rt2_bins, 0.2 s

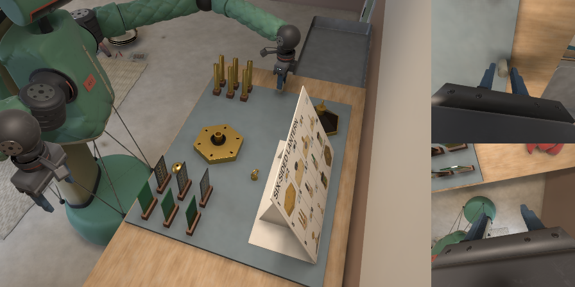R 272 -608 274, 0 0 -100, -28 -96 0, 72. L 892 52 64, 0 0 -100, 46 89 0, 33. Base. Camera 673 -1023 918, -4 66 -75, 100 2 -3

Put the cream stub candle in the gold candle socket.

0 128 128 128 128 128 128 87 128 128 128 129 127 128 188 128 128 128
